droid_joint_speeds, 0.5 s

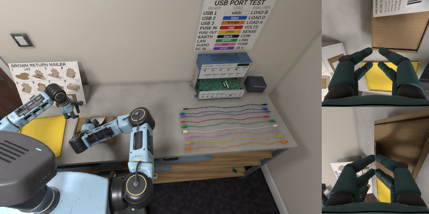R joints 86 10 -110 110 27 -90 -67, 491 24 992, 80 -3 -59, -59 2 -80, 0, tips 18 -6 130, 19 7 131, -19 7 130, -19 -7 130. L joints 73 30 -71 80 69 -92 45, 570 145 999, 12 -1 -99, -99 3 -12, 12, tips 19 14 131, 19 -14 131, -19 -14 131, -19 14 131. Torso joints 765. Base. Camera -47 -280 1849, 59 -8 -80, -10 -99 3

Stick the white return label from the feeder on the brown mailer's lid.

[-0.12, -0.03, -0.05, -0.05, -0.01, 0.04, 0.05, 1.00, 0.000, 0.000, 0.000, 0.000, 0.000, 0.000, 0.000, 0.000, 0.000, 0.000, 0.000, 0.000, 0.00, -0.43, -0.06, -0.28, -0.11, 0.04, 0.15, 0.89, 0.000, 0.000, 0.000, 0.000, 0.000, 0.000, 0.000, 0.000, 0.000, 0.000, 0.000, 0.000, 0.000, 0.000, 0.000, 0.000]
